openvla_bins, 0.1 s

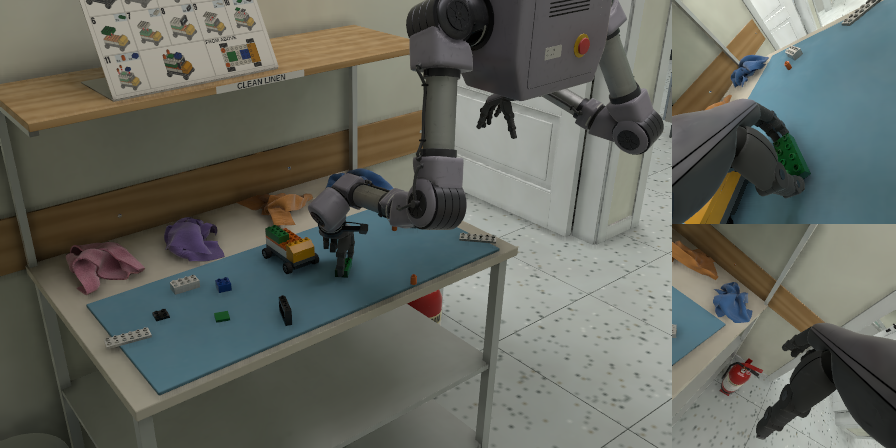R 453 -266 2090, 2 90 44, -60 -34 72, 96, tips 15 -12 123, 26 105 124, 5 106 125, -16 106 122, -40 102 103. L 19 97 1838, 1 90 44, -20 44 -88, 61, tips 15 -8 125, 24 -84 126, 5 -83 125, -11 -40 66, -27 -38 59. Base. Camera 935, -1 -90 -44

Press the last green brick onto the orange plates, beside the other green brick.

128 128 128 128 128 128 255 128 128 128 128 128 128 128 128 128 128 128 128 128 128 128 128 123 125 128 128 128 119 128 130 128 129 122 128 128 123 128 128 128 128 128 128 128 128 128 128
